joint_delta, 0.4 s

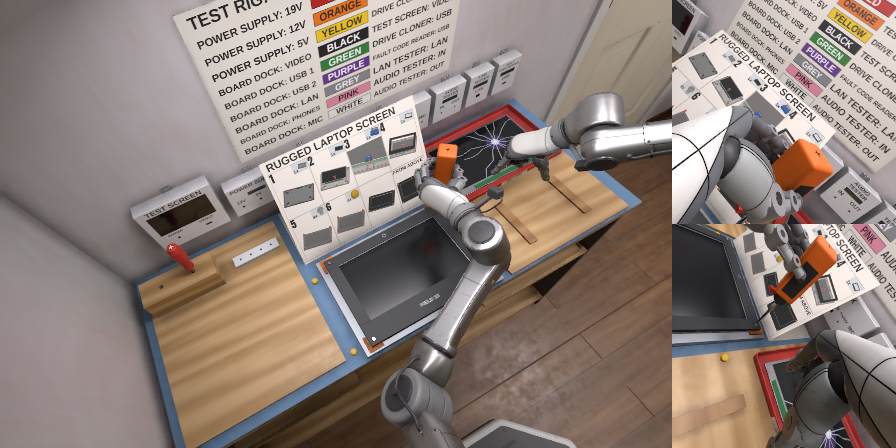R joints 95 72 -108 104 88 -33 12, 700 -312 942, 0 -14 -99, 76 64 -9, 71, tips 9 -10 133, 16 107 136, 6 47 80, -11 43 72. L joints 50 4 -50 80 -26 -64 147, 777 -134 1012, 68 -68 -27, -71 -71 -1, 36, tips 14 -22 134, 24 -74 135, 6 -74 134, -12 -74 131. Torso joints 680. Base. Camera 339 297 1726, 51 -17 -85, -46 -88 -10

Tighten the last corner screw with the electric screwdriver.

R499499500498502500498499t500500500i500504498m500500500r500500500 L494498498492492508507485t505455482i498525492m500512496r500506498 B500500500
